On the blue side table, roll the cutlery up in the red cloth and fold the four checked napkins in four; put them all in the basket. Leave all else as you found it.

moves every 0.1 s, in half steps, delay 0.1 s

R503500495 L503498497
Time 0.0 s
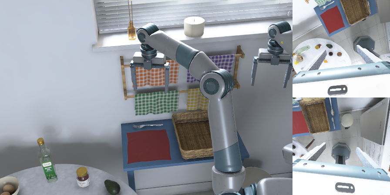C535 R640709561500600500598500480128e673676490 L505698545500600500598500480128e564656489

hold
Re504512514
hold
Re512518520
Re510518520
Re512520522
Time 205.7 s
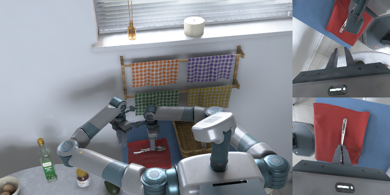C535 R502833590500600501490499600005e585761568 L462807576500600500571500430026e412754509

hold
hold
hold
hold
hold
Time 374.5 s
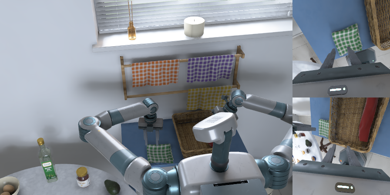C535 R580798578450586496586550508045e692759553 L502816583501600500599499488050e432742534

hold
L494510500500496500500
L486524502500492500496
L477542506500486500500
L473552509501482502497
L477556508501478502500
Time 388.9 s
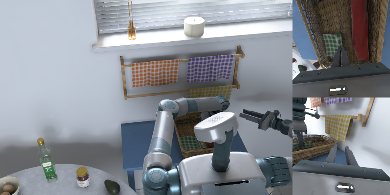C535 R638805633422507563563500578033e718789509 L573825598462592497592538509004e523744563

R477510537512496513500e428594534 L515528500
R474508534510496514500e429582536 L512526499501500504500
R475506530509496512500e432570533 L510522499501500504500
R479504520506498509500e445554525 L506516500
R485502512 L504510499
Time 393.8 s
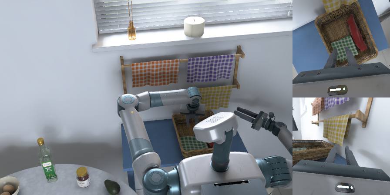C535 R632807642420491559560500580033e699813517 L559799601506596527598500481034e474730557

L453478509518528491500
L450476514522532488500
L450476515522532488500
L455480518522534488500
L458484520522534488500
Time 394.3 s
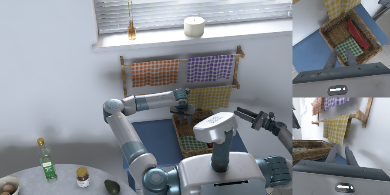C535 R632807642420491559560500580033e699813517 L550795604518591537593497462034e459732552

L463486523524534487500
L465488524524532487500
L470490527524532487500
L475492530522532488500
L481494530522534488500e456532468
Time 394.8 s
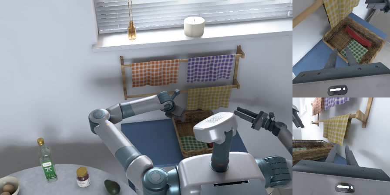C535 R632807642420491559560500580033e699813517 L543793610538581545579497438034e441741542

L486496533521532486500e461534471
L490498534522528482500e464544473
L493500537522524475500
L496504538523520471500
L497508542523518469500
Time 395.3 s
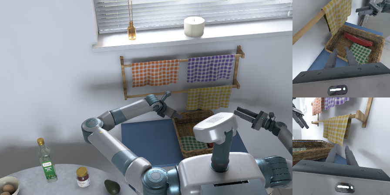C535 R632807642420491559560500580033e699813517 L541793617558567546564498423034e433750536

L498510546523518469500
R499498498 L500512548523518469500
L501516551523518469500
L504518555523518469500
L507520558523518469500
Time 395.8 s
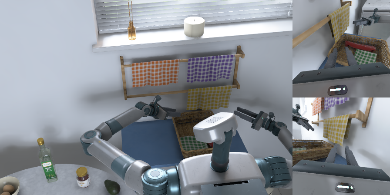C535 R632807642420491559560500580033e699813517 L541796627575547546554497416034e432763534

L509522558521518470500
L511520549518514474500
L509514535515510479500
L507506519
hold
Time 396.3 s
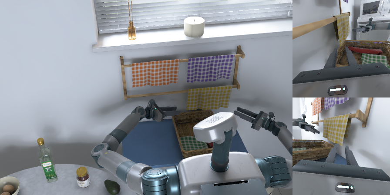C535 R632807642420491559560500580033e699813517 L543800638587526542543499410034e443789535

hold
hold
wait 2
R495498503499498498500 L507500502501500498500
R490496509e485502521 L514502507504500493497
R482496519499494496500e472506533 L526506514505500488500
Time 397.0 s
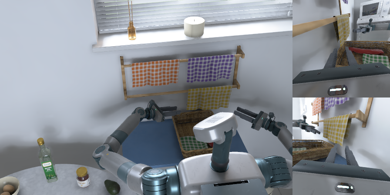C535 R631807642420492559559500581033e699813518 L544800638587524542543500410034e445791536

R478496525498492494497e463508541 L532508520507500486500
R472496528497492495500 L537508523508500485500
R470494527497492495500 L541506522508500485500
R467496525497494495500 L543506520507500488500e557532518
R465494524 L543504520504500491497
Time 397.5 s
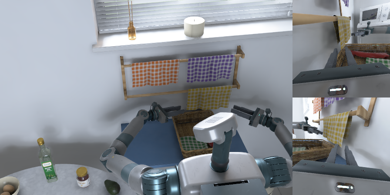C535 R627807647417495555555500583030e694813525 L551802643589515542543500410031e453799538

R461496525 L541504520
R459496524500500500497 L542504518
R464496520500500500497 L535502515
R473496514 L525500510
R483494507 L514498505
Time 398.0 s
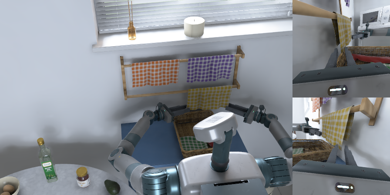C535 R619807653416496554554500584027e687812533 L560804647590510542543500410028e463801542

hold
hold
R499498498500500500473 L499498498502500499471
hold
hold
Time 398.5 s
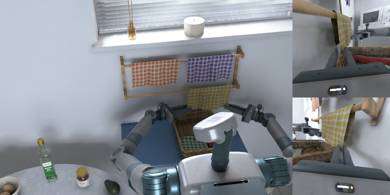C535 R617807654416496554554500584002e687812533 L562804648590510542543500410012e464801542

L499496496500500500500
hold
hold
L498498499
hold
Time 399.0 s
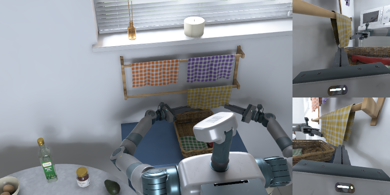C535 R618807654416496554554500584002e687812533 L562804648590510542543500410002e464801542

hold
hold
hold
hold
hold
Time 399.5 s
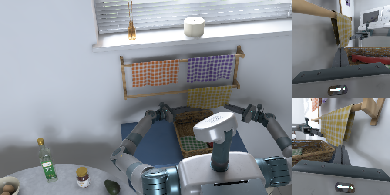C535 R618807654416496554554500584002e687812533 L561804648590510542543500410002e464801542

hold
hold
R500488485493500498500 L500488485494498502500
R500476471484500496500 L500478471486496502500
R502460452475498492500 L502462454474494505500
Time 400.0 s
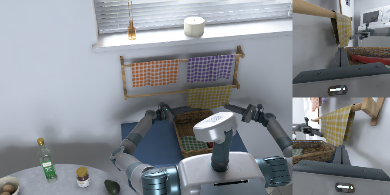C535 R618806652416499554554502584002e690811532 L562803647589512543544498410002e461800542

R502450439467498492500e585416479 L502454439468494504500e426406503
R505446434462498491500 L503448433464494506500
R505446432460498490500 L503450433462494506500
R505448432460498490500 L503450433460494507500
R503446435460498490500 L501450435460494507500
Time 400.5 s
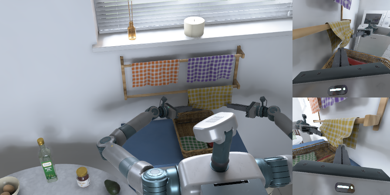C535 R619796641416516552554519582002e705795527 L563794635587524543548480415002e448782542

R506446436458498491500 L501448435460494505500
R504446437458498491500e523438500 L500448438460494505500e482372501
R502446439458498491500e525420500 L500448440458494505500e488380501
R501448442460498490500 L498448440460494507500
R503444443460500490500 L501448442460494507500
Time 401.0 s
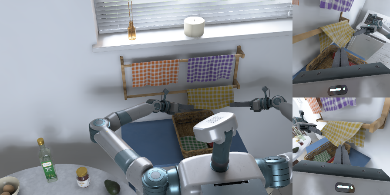C535 R619786628417536543555538574002e714777525 L563784623584539538553459426002e441753543

R501446442460498490500 L499450442460494507500
R499444442460498490500 L499450442460494507500
R497446443458498491500 L497448443460494507500
R496446441460498490500 L496448441462494506500
R496446439460500490500 L496448439462492504500e505438488
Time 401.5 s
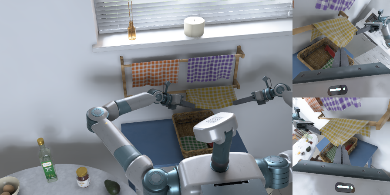C535 R620775617420552530558554560002e716763526 L563773611580553529559442443002e441734541

R495444435460498490500 L495448435462492504500e505440486
R494442433460498490500 L494446431460494505500e504442484
R491438430460498490500 L491442428460494507500e504448484
R488436426460498490500 L488440426460494507500e504450482
R485434423460500490500 L485438423462494506500e499456480
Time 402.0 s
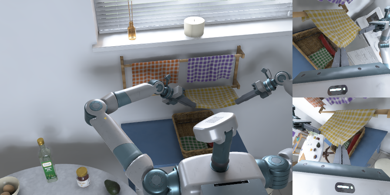C535 R619762602425565511563566541002e714753531 L562761596576564515565431467002e441718536

R482438420458498491500 L483440422462494504500e496458476
R479444423458498491500 L479446421462494504500
R476454426460498490500 L475456424462494504500
R471468431464498491500 L471470429464494506500
R468480434469500494500 L466482435470496504500
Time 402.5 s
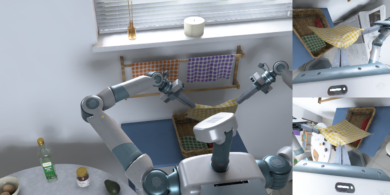C535 R615751586429570491567571521002e710746536 L557751580573569501568428490002e439710530

R456490437478500496500 L457492439478498504500
R446494438485500498500 L445496440486498502500e458506460
R432496440489500499500e484490517 L432498440488498501500e449510450
R424496440489498499500e479488522 L422498440490498501500e443514443
R414496442491500498500 L414498442490500501500e443522443
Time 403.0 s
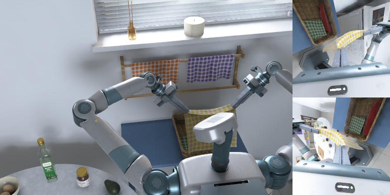C535 R603750574431570482569571513002e707744539 L546750568572569494570428501002e430711521

R409498446491500498500 L409500446492500502500e442526439
R406500451491500498500 L406500451490500503500e443528437
R407500455491500498500 L406500453490498503500e447528435
R408498459491498498500 L408500459e455528440
R411498462494500500500 L411500462494500502500e457530441
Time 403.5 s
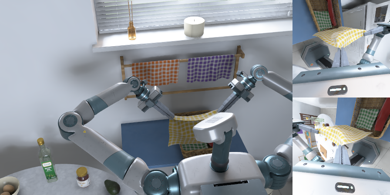C535 R584750564432570477570571508002e698741548 L526750558571569491570429506002e417717506

R412500466 L412502466e460532443
R413504468 L411506468e465532445
R411508470 L409510471e463536440
R409512471 L407514471e467534440
R408516473 L408516473
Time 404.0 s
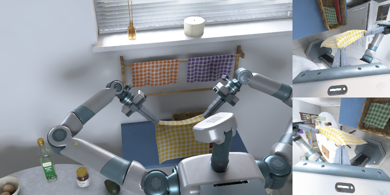C535 R567751558433570476570571507002e689738555 L509751553571570490570429506002e410723496

R408520473 L408518473
R408522475 L410522475
R411524476 L412524474
R415524477 L415526477
R419526476 L420528478
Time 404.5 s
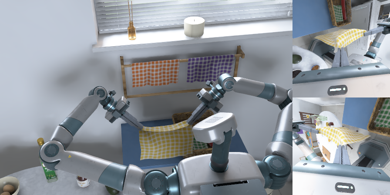C535 R547756553433570476570571507002e674736564 L489756548571569489570429506002e404731483

R425532477 L424532479
R430536478e440504524 L430536478
R435546480e442508522 L434544478
R437554482e439514521 L437554480
R439566481e441524520 L439566481
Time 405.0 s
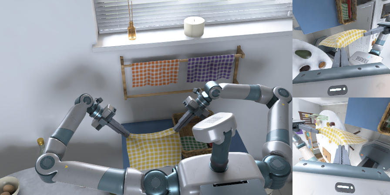C535 R531764549433570476570571507002e660736570 L473764544571569489570429506002e401739473

R444570484 L444570484
R457562487 L455562487
R470546489 L470546489
R486526493 L483526492
L495510495
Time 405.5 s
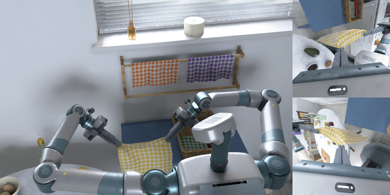C535 R520777546432570476570571507002e649742574 L463777541571569489570429506002e400745466

hold
hold
hold
hold
R503498497 L506498498
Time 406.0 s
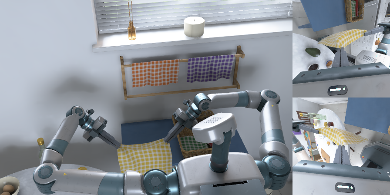C535 R520777547432570476570571507002e649742574 L462778541571570489570429506002e400745465

R506498498 L508496498
hold
hold
L502498499
L502498499
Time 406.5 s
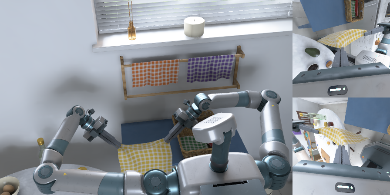C535 R520777547432570476570571507002e649742574 L463777541571570489570429506002e400745466

hold
hold
R501508504 L499508502
R499520511 L494518510
R497534521 L489532522
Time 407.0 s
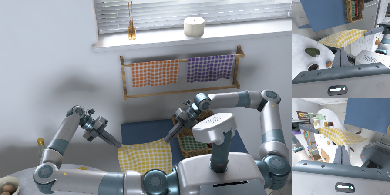C535 R520778547432570476570571507002e649743574 L462779542571570489570429506002e400745466

R495540528 L487538530498498501500e503494526
R495542535 L487540537e504490530
R496538540 L488538539
R497536544 L489536542
R497532549 L492532546
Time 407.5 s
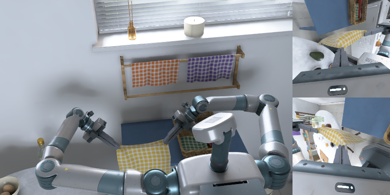C535 R519787555432569476570571507002e649750574 L459787549571569489570429508002e400744472

R498530552 L493528552
R498526554 L494526555
R499520556 L494518555502498501500
R499514556502502499500e488510501 L494514555
R497508557504504499500e490504503 L495508557504496501500
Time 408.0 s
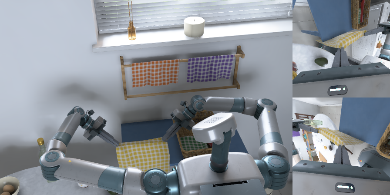C535 R518793567432569476570571507002e648756574 L458793561571569490570429508002e402743483

R497504557504506501500e488500501 L495506557504496501500
R497506559504506501500 L495506559505494503500
R496500561504506501500 L496500561505494503500
R498504561506504500500 L495502559505494503500
R497502559506506500500 L495502559506496500500
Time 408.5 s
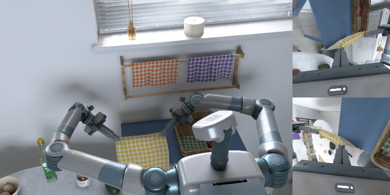C535 R516794580431570480570571507002e645756575 L457794574571570494570429508002e405740493

R497502559506506500500 L493502560506494500500
R497502559506508500500 L495502559507494502500
R498502561508508500500 L495500559507492502500
R498500561508508500500 L495500559509492502500
R496500561508508500500 L495500559509492502500
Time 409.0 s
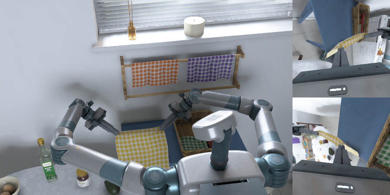C535 R515795592430571486570571507002e643757575 L455795587571570500570429507002e409741501

R497500559509508502500e483492505 L495500557509492502500
R498500548508508500500e486494504 L496500547507492502500e518500535
R499498535506506500500e488494503 L497498534
R501494518 L499494519504496501500
hold
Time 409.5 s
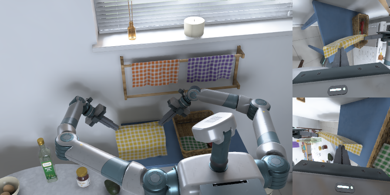C535 R514795602430571492570571507002e641756576 L454795596571571506570429507002e411741506

hold
hold
hold
hold
hold
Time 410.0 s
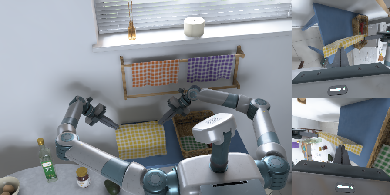C535 R514795603430571493570571507002e641756576 L454795597571571507570429507002e412742507

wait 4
R503502505 L499502504
R502508516 L500508515
R501516527 L500516525
R501524533501502498500 L501524533e525504547
R501528535 L501528535e527506547
R501532533501502498500 L500532531e527510545
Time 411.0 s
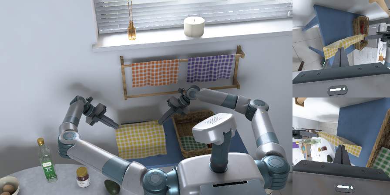C535 R514798606430571493571571507002e639758576 L454798601571570507570429507002e414743511

R502538529501502498500 L501538527e524522543
R502540524 L502540524e521536540
R503542520501500496500 L503542520e519540532
R504544515 L502542514e516538529
R505540503499498496500 L503540503499500502500e512532522
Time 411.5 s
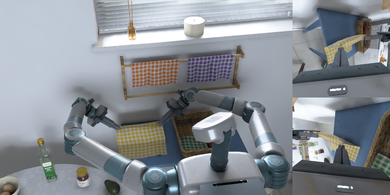C535 R514806613431572494572569507002e635761576 L454806607571570507570429507002e418747518

R506534490497498497500 L504532491496502501500e509524512
R505530474 L505530474496504501500e498516501
R506526461495496497500 L506526461496504499500
R508524452 L505524451496504499500
R509522448495494497500 L506522447496504499500
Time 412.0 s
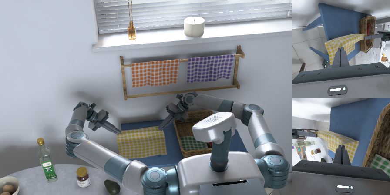C535 R514814610433574491573568507002e635766575 L455814604571571504570429507002e417751517

R509524448496496499500 L506524447496506501500
R507526450493494498500 L507524450494506502500
R508528454 L506526453494506500500
R506528455494494500500 L505528457494504500500
R507528457494496500500 L505528457494504500500
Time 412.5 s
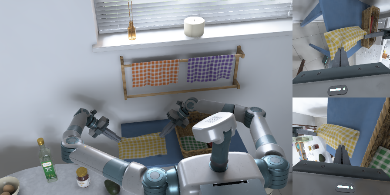C535 R515820601434574486574567507002e637769575 L456819595571571499571430507002e414753512

R505528457494494500500 L506528459494506500500
R506528461494494500500 L506528459e496506493
R506530461496494499500 L506530461496506499500
R507532463494496500500 L506530461496506499500
R507532463494496500500 L505530464494506502500
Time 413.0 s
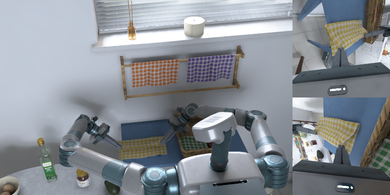C535 R516827591435574480574567507002e639775573 L456827586571570493570429507002e412755508

R505526472496496499500 L504526470
R504520478 L503518479496502501500
R503510487498498499500 L503510487
hold
hold
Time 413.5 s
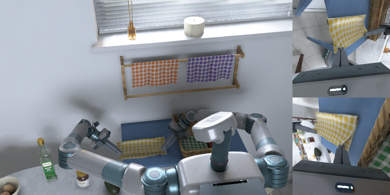C535 R517832587436573477574567507002e639778572 L457832581571570490571430508002e411757506

hold
R505504495504500499500 L506504492501500498500
R506510490505502497500 L508510485503500497500
R509512489507504494500e501488504 L509514481505498495500
R508508490504504493510e499486504 L508510483505498495510
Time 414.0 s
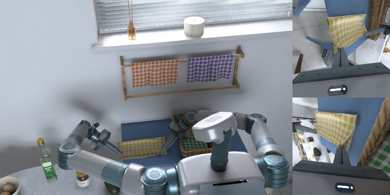C535 R517833586437574477575566508002e640778572 L457833580571569490570429507002e411758506

R509504494504502493507e495482505 L503504489505498495507
R509500495504500491503 L500500494503498497506
R510496497503500489500 L495496497
R510494499501500489505 L491494498500500500511
R512490499501502489500 L485490498500500500500
